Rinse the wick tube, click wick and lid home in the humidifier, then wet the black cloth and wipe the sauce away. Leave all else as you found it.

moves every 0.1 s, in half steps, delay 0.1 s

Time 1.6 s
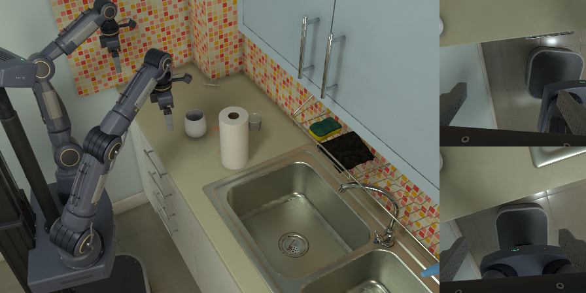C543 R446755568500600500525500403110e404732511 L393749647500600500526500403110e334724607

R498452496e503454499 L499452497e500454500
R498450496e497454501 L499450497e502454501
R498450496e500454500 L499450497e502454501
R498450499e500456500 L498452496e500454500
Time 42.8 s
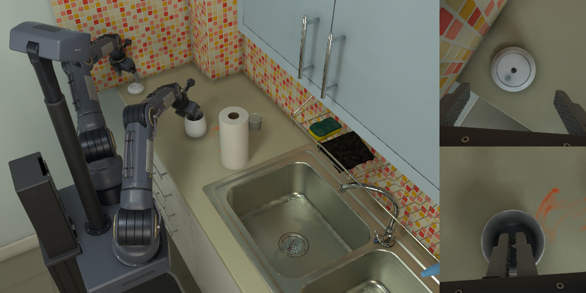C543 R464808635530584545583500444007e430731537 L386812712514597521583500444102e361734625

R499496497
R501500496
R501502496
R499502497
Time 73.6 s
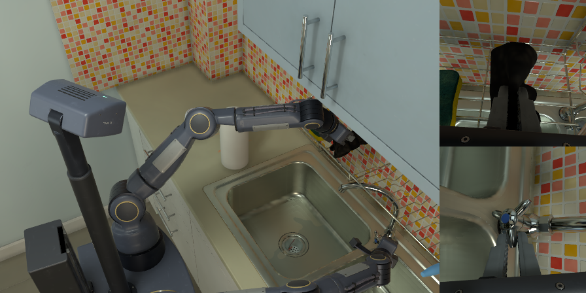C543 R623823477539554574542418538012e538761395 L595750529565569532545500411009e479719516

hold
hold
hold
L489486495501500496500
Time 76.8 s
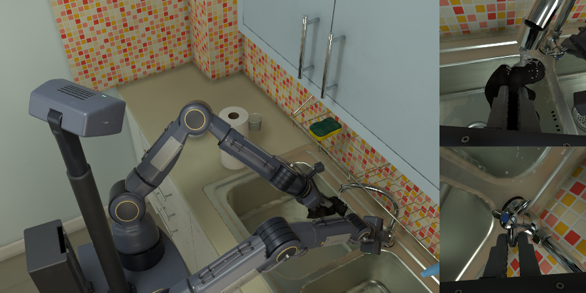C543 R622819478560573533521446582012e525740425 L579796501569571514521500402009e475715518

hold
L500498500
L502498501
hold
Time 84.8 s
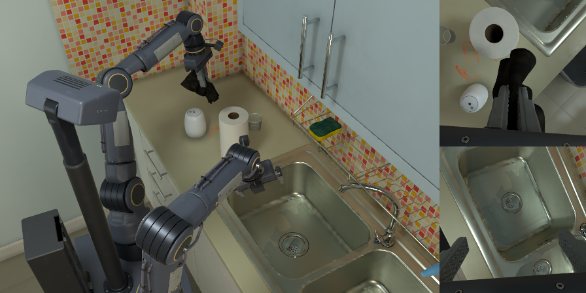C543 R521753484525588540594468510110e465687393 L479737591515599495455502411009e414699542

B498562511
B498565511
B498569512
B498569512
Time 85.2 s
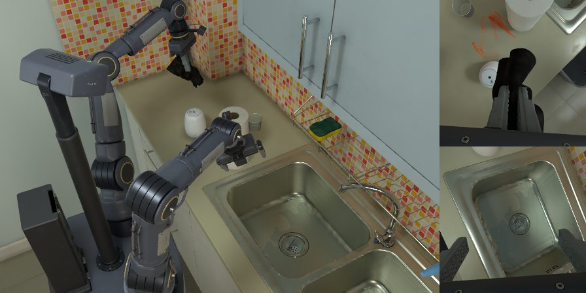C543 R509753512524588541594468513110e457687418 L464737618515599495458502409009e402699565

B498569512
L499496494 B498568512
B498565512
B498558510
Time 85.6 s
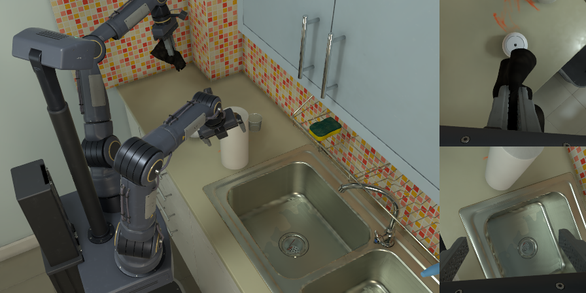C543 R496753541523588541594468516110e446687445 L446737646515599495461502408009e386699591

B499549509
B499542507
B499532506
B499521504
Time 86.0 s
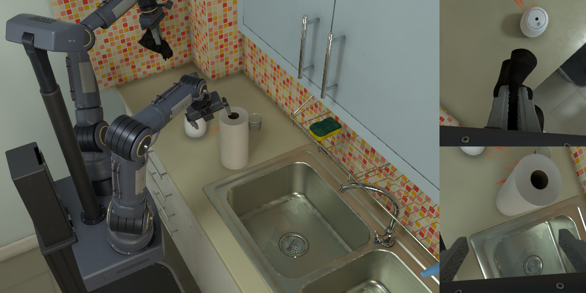C543 R486753561522588542593468518110e438687466 L434737664516599496463502407009e374699609

B500510502
hold
hold
hold
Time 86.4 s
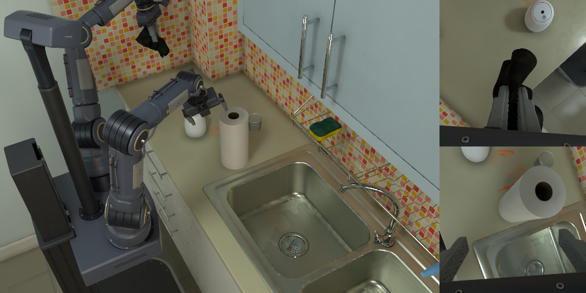C543 R484753565521588542593468519110e436687471 L431737668516599496463502407009e371699614

hold
hold
hold
hold
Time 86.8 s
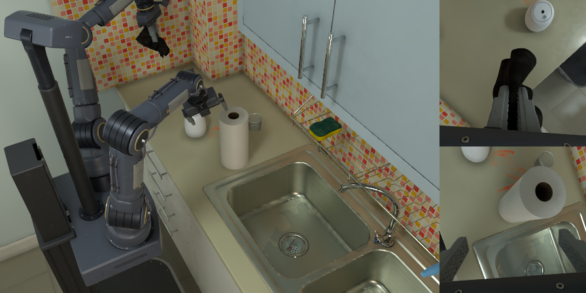C543 R483753565521588542593468519110e436687471 L431737668516599496463502407009e371699615

hold
hold
hold
hold
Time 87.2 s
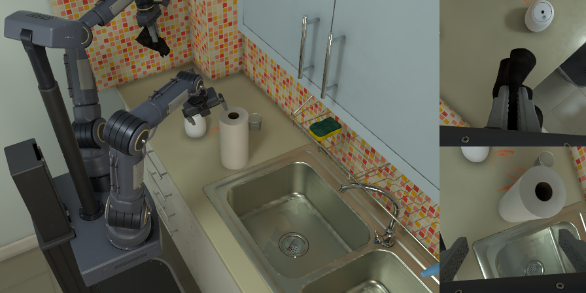C543 R483753565521588542593468519110e436687471 L431737668516599496463502407009e371699615

R495506508501502503500
R490514522
R484528547500506507500
R475540567500508512500
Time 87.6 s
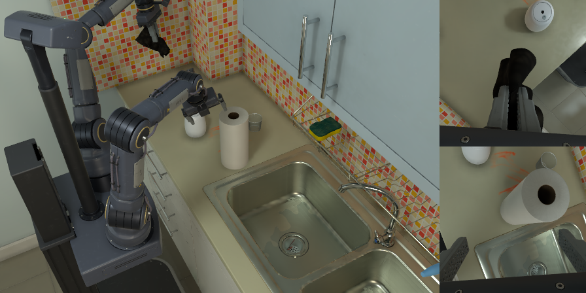C543 R482755568521589542594470518110e436687474 L431737668516599496463502407009e371699614

R471550581498510513500
R469552587498510513500
R468552589498512513500
R468554589498512513500
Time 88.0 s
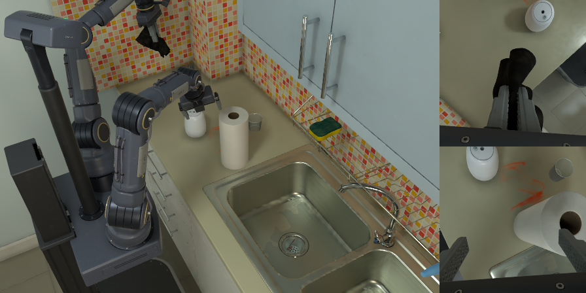C543 R477766586515591539597480511110e437688492 L431737668516599496463502407009e371699614

R468552589498510513500
R470554590500510514500
R470554590500512514500e498546599
R468554589498512513500e494552597
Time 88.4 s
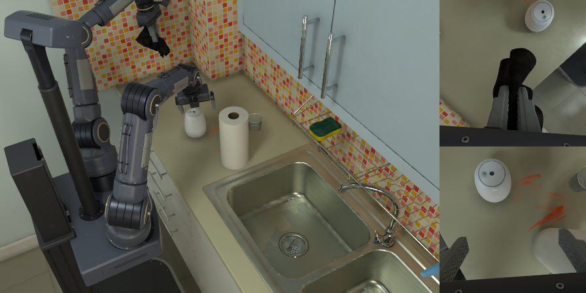C543 R471777606508593537599490503110e439695512 L431737668516599496463502407009e371699614

R469550585497512512500
R473546578500510512500
R480532556500508507500
R488520533501504506500
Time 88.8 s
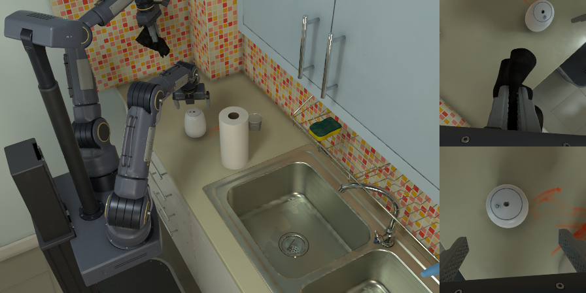C543 R465788623503594534600498495110e438706531 L431737668516599496463502407009e371699614

R493506514501502503500
hold
hold
hold
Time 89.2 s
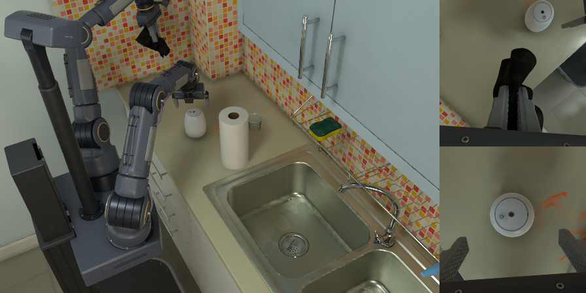C543 R464789626502594534600500493110e438710536 L431737668516599496463502407009e371699614

R499508502
R499522509
R500544519
R501560527
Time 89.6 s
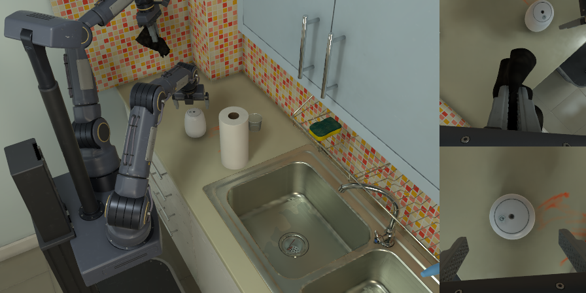C543 R464793628502594534600500493110e439712537 L431737668516599496463502407009e371699614

R501574532
R502572530503498499500
R500568522
R498562513
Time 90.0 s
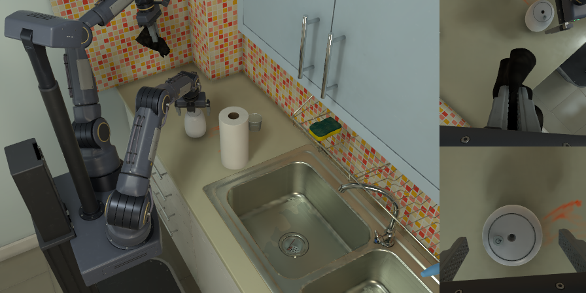C543 R464808635502594534600500494110e440721544 L431737668516599496463502407009e371699614

R498552506
R499542502
R499530497
R499518497
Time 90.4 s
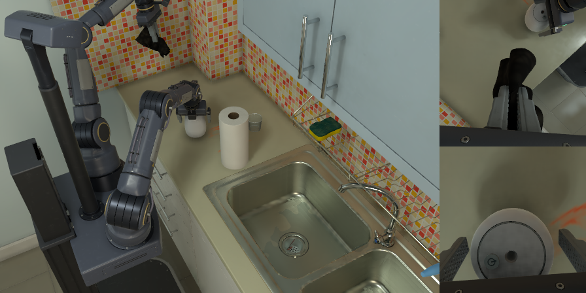C543 R464818637502594534600500494110e442728549 L431737668516599496463502407009e371699614

R499508497
hold
hold
R499498497500500500470
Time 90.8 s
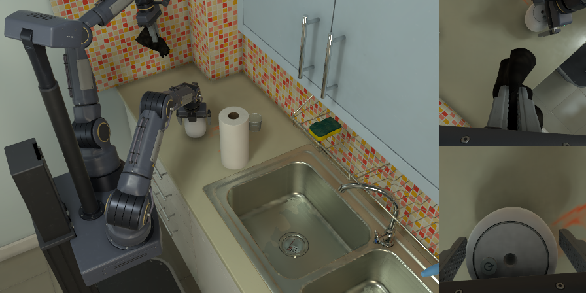C543 R464820636502594535600500494110e442729549 L431737668516599496463502407009e371699614

hold
hold
hold
hold
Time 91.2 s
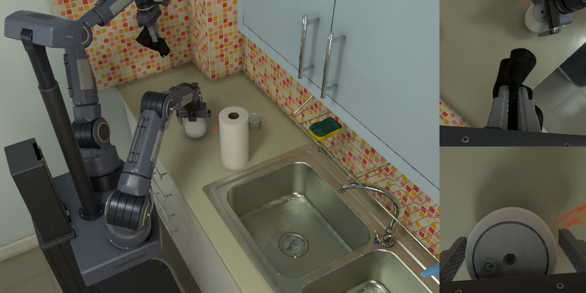C543 R464820636502594534600500494103e442729549 L431737668516599496463502407009e371699614

hold
hold
hold
hold
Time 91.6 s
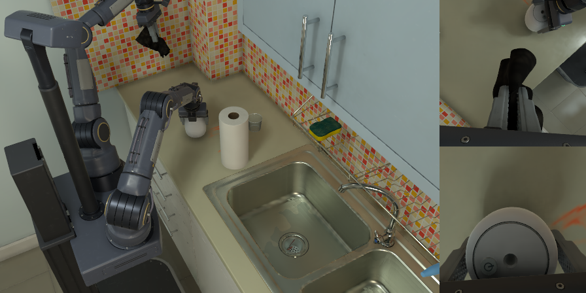C543 R464820636502594534600500494088e442729549 L431737668516599496463502407009e371699614

hold
R499490497
R498480496500502500500
R486472493
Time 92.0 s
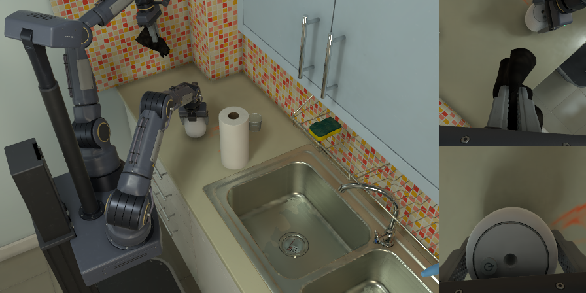C543 R464820636502594534600500494088e442729549 L431737668516599496463502407009e371699614

R469472485
R444478476
R424490467
R414500463
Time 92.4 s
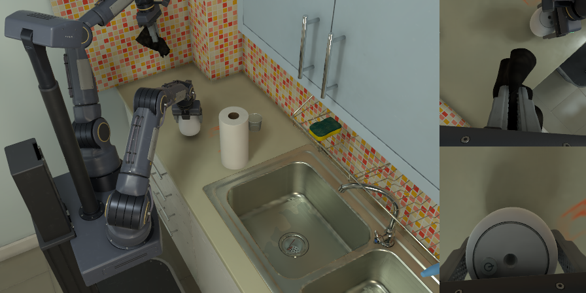C543 R456815633502594534600500493088e438723547 L431737668516599496463502407009e371699614

R422506466e446474488
R452516478
R480524490
R498520496
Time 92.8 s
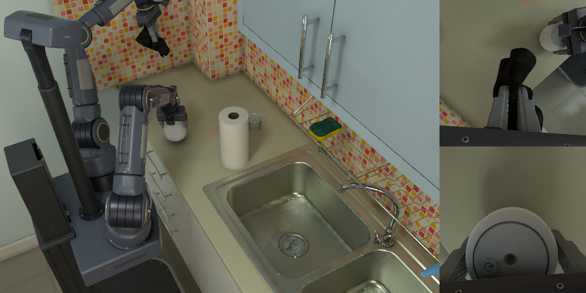C543 R443818628503594534600500493088e428718544 L431737668516599496463502407009e371699614

R501510498
hold
hold
hold
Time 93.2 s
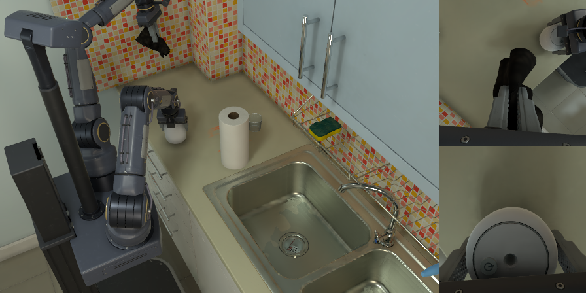C543 R443820628502594534600500494088e428719546 L431737668516599496463502407009e371699614

hold
hold
hold
hold
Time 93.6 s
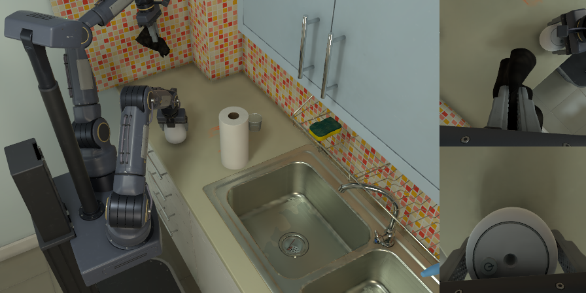C543 R443820628502594534600500494088e428719545 L431737668516599496463502407009e371699614

hold
R499498497500500500521
hold
hold
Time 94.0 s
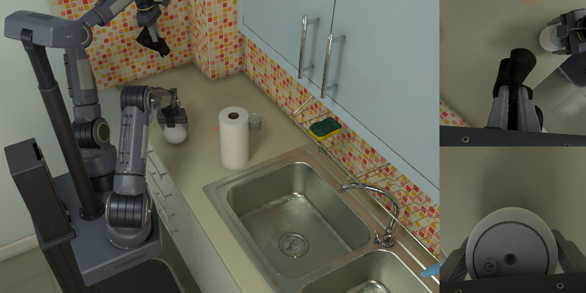C543 R443820628502594534600500494088e428719546 L431737668516599496463502407009e371699614

hold
hold
hold
hold
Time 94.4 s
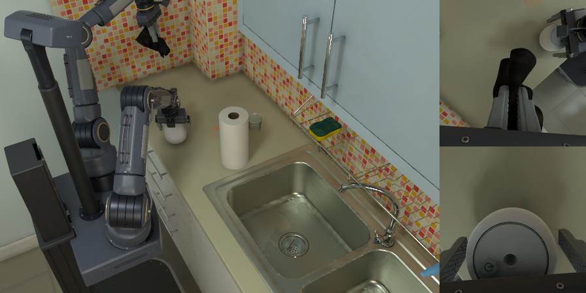C543 R443820628502594534600500494109e428719546 L431737668516599496463502407009e371699614

hold
R499492497
R499482497
R499464497
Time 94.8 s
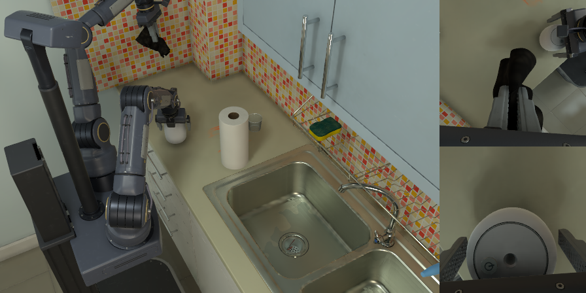C543 R443819628502594534600500494109e428719545 L431737668516599496463502407009e371699614

R499446497
R507428493500504500460
R520418484496506502460
R534414474495510504460
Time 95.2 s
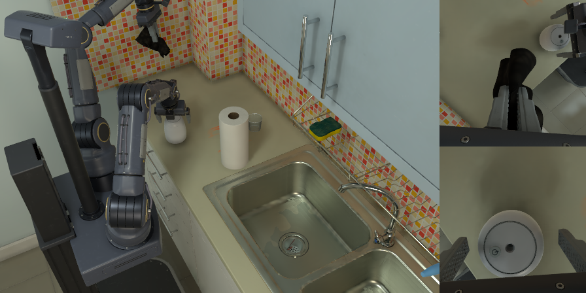C543 R444807627503594534600500492109e428714542 L431737668516599496463502407009e371699614

R546410466492516505460
R552408460491518506460
R556406458491518506472
R559406457491520506500
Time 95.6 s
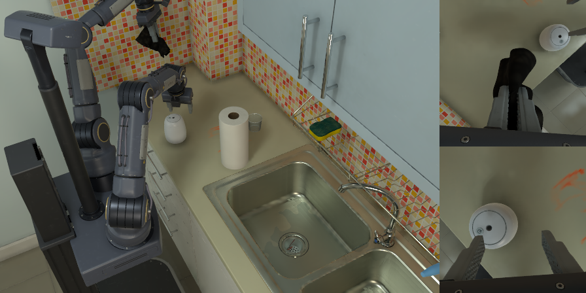C543 R454789621502596529598503481069e431707534 L431737668516599496463502407009e371699614

R559406457490520505500
R559412457490520505500
R563420455490522505500
R568430451488524504500
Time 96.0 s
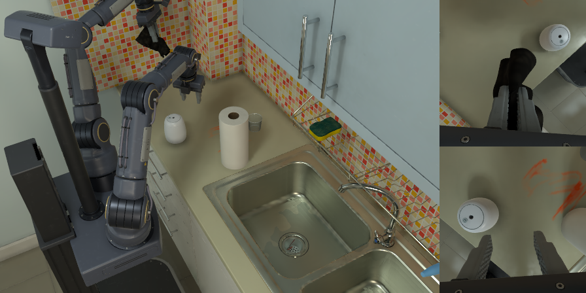C543 R467770612502598522594506467050e435703528 L431737668516599496463502407009e371699614

R575446447488524504500
R583460442487528506500
R586476437485530505500e534516506
R590484435483530504500e537520510
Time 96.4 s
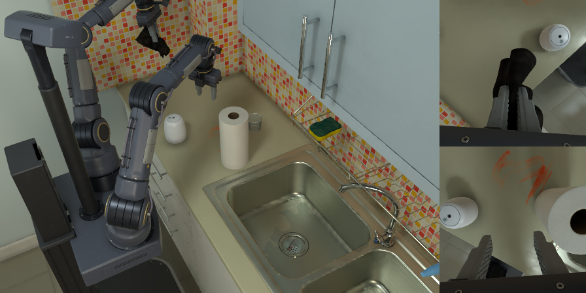C543 R483760601502599512586505449050e442703526 L431737668516599496463502407009e371699614

R585490439486530503500e539522509
R575494447487526501500
R551496462491518499500
R527498477496510499500
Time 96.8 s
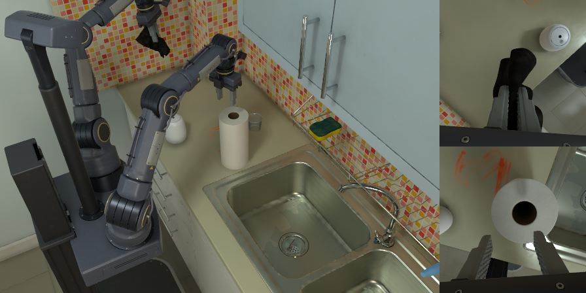C543 R500758590501600502574501433050e449707527 L431737668516599496463502407009e371699614

hold
R502498494
R499498497
hold
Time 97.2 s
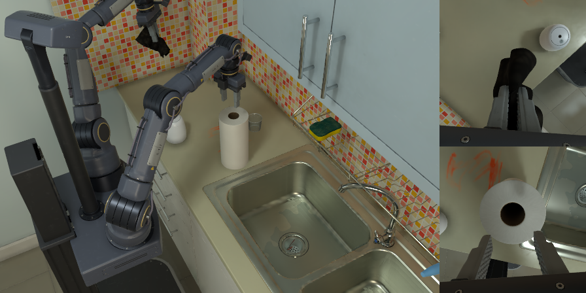C543 R502758588501600501572500431050e451708527 L431737668516599496463502407009e371699614

hold
R503504495
R507514493
R518530488499500502500
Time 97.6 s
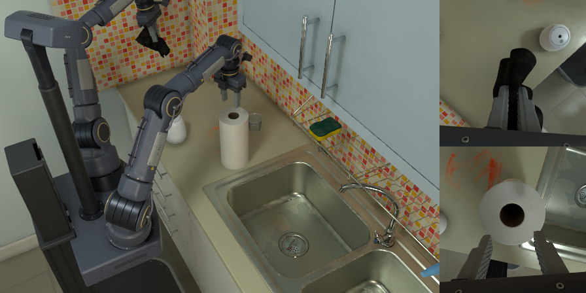C543 R503759588501600501572500431050e452708527 L431737668516599496463502407009e371699614

R525546483496500502500
R532556480
R531558482499500502500
R524556485499500502500
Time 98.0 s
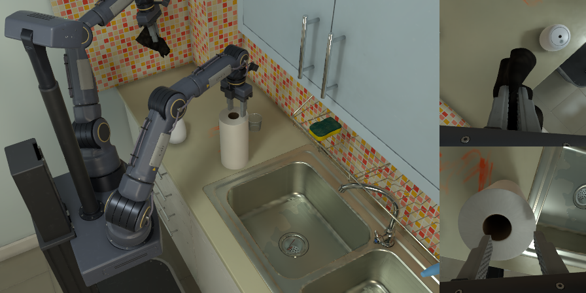C543 R508769585500600499572499431050e454710528 L431737668516599496463502407009e371699614

R515552488499500502500
R507546493
R502538494
R498528496
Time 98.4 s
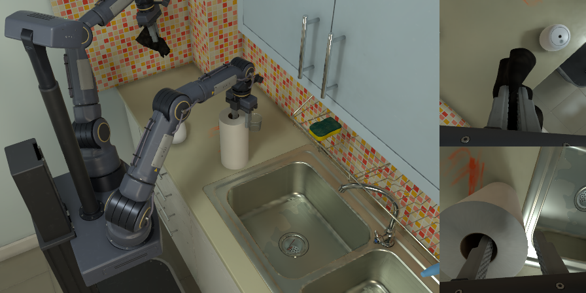C543 R511779584499600499572500431050e457712528 L431737668516599496463502407009e371699614

R499518497
R499508497
hold
hold
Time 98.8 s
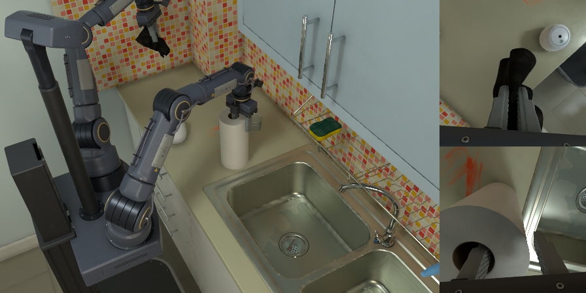C543 R511783584499600499572500431050e458713529 L431737668516599496463502407009e371699614

R499498497500500500475
hold
hold
hold
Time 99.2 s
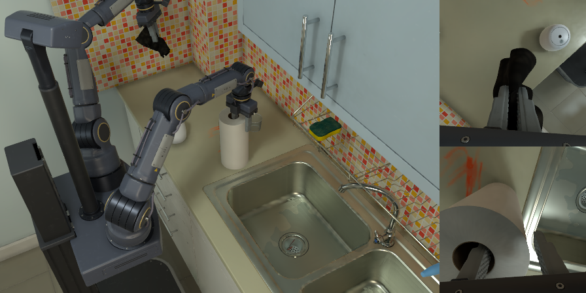C543 R511783584499600499572500431050e458713529 L431737668516599496463502407009e371699614

hold
hold
hold
hold
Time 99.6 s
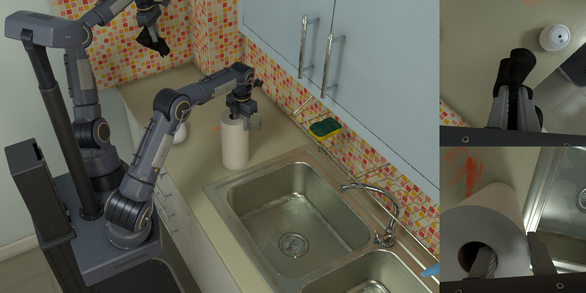C543 R511783584499600499572500431033e458713529 L431737668516599496463502407009e371699614

R498490496
R496482495
R483472489
R465472480500500500490
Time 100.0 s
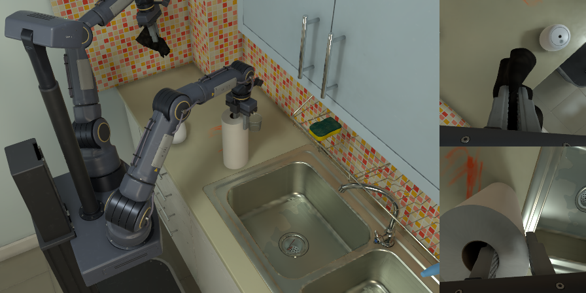C543 R511781583499600498572500431031e457712528 L431737668516599496463502407009e371699614

R441478466
R421490456
R412496452e439444451
R412498452e442452450
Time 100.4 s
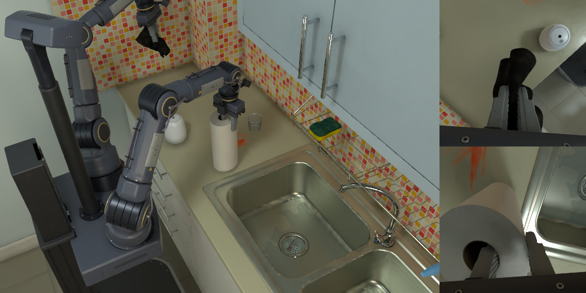C543 R498778577500600499572499431030e449703521 L431737668516599496463502407009e371699614

R410496451e447458446
R411498449501500503504e452462442
R416500453
R421504456
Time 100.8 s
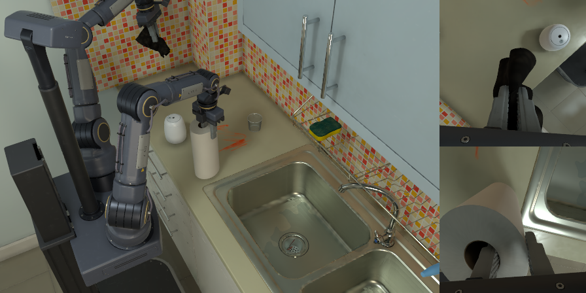C543 R480778567499600499572500431030e437694510 L431737668516599496463502407009e371699614

R449514472
R480524487
R498522496
R501512498
